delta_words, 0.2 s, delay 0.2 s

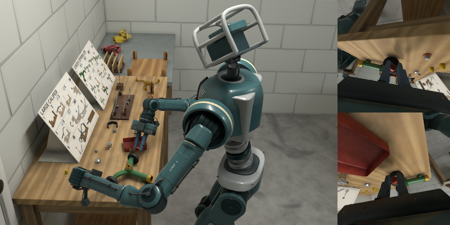R -133 1058 1483, -27 78 -57, 91 0 -42, 18. L -254 1065 1231, 31 71 63, -90 0 44, 18. Base. Camera 1111, 0 51 86, 100 -1 0

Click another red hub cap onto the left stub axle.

R left 1 down 20 near 5 close 8 L right 6 down 15 away 5 close 9 B500500500
